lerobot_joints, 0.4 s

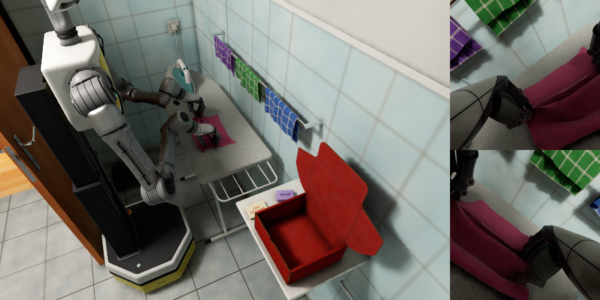R joints 12 25 -62 115 -18 -82 70, 470 -72 39, 10 0 -100, 100 -1 10, 30, tips 15 27 134, 25 74 136, 7 74 136, -11 74 131. L joints 7 27 -48 122 -10 -82 56, 484 137 64, 5 0 -100, -100 0 -5, 0, tips 18 -48 132, 25 -61 135, 6 -60 134, -11 -57 131. Torso joints 897. Base. Camera 183 -1079 999, 24 67 -70, 92 -39 -6
{"right_j1.pos": 11.9, "right_j2.pos": 24.7, "right_j3.pos": -62.2, "right_j4.pos": 115.3, "right_j5.pos": -18.4, "right_j6.pos": -82.4, "right_j7.pos": 70.1, "right_grip.pos": 29, "right_thumb_x.pos": 14.7, "right_thumb_y.pos": 27.2, "right_thumb_z.pos": 134.5, "right_index_x.pos": 24.7, "right_index_y.pos": 73.9, "right_index_z.pos": 135.6, "right_middle_x.pos": 6.7, "right_middle_y.pos": 73.8, "right_middle_z.pos": 135.5, "right_ring_x.pos": -11.5, "right_ring_y.pos": 74.2, "right_ring_z.pos": 131.5, "left_j1.pos": 6.6, "left_j2.pos": 26.7, "left_j3.pos": -48.5, "left_j4.pos": 121.6, "left_j5.pos": -10.5, "left_j6.pos": -81.6, "left_j7.pos": 56.1, "left_grip.pos": 0, "left_thumb_x.pos": 18.3, "left_thumb_y.pos": -48.3, "left_thumb_z.pos": 132.1, "left_index_x.pos": 25.0, "left_index_y.pos": -61.3, "left_index_z.pos": 135.2, "left_middle_x.pos": 5.7, "left_middle_y.pos": -60.1, "left_middle_z.pos": 134.2, "left_ring_x.pos": -11.0, "left_ring_y.pos": -56.7, "left_ring_z.pos": 131.3, "t1.pos": 896.5, "forward.pos": 0.0, "left.pos": 0.0, "turn_left.pos": 0.0}

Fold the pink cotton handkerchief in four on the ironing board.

{"right_j1.pos": 11.8, "right_j2.pos": 24.6, "right_j3.pos": -62.2, "right_j4.pos": 114.5, "right_j5.pos": -18.5, "right_j6.pos": -81.7, "right_j7.pos": 70.3, "right_grip.pos": 27, "right_thumb_x.pos": 14.7, "right_thumb_y.pos": 28.7, "right_thumb_z.pos": 134.4, "right_index_x.pos": 24.7, "right_index_y.pos": 72.9, "right_index_z.pos": 135.6, "right_middle_x.pos": 6.7, "right_middle_y.pos": 73.3, "right_middle_z.pos": 135.5, "right_ring_x.pos": -11.5, "right_ring_y.pos": 73.9, "right_ring_z.pos": 131.5, "left_j1.pos": 6.7, "left_j2.pos": 26.6, "left_j3.pos": -48.4, "left_j4.pos": 121.5, "left_j5.pos": -10.3, "left_j6.pos": -81.5, "left_j7.pos": 56.1, "left_grip.pos": 0, "left_thumb_x.pos": 19.5, "left_thumb_y.pos": -61.9, "left_thumb_z.pos": 125.9, "left_index_x.pos": 23.0, "left_index_y.pos": -50.4, "left_index_z.pos": 131.0, "left_middle_x.pos": 5.7, "left_middle_y.pos": -57.5, "left_middle_z.pos": 132.8, "left_ring_x.pos": -11.0, "left_ring_y.pos": -56.6, "left_ring_z.pos": 131.3, "t1.pos": 896.3, "forward.pos": 0.0, "left.pos": 0.2, "turn_left.pos": 0.0}
